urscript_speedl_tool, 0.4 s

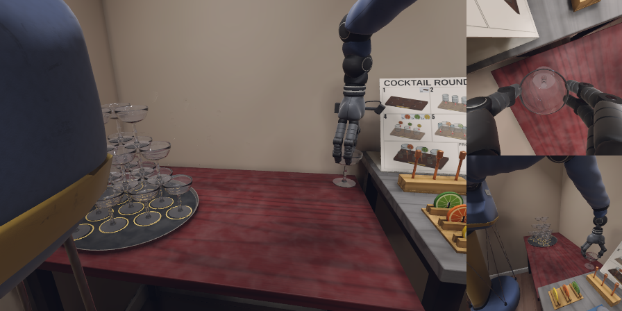R 349 293 814, 1 100 1, -57 1 -82, 80, tips 0 -54 176, 15 49 178, -15 49 178. Camera 446, -1 34 94, 100 3 0

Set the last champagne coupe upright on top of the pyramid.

speedl(in_tool([-0.156, 0.127, -0.125, 0.00, 0.00, 0.00]), a=5)
rq_move(146)
set_thumb([0.000, 0.000, 0.000])
set_index([0.000, 0.000, 0.000])
set_middle([0.000, 0.000, 0.000])
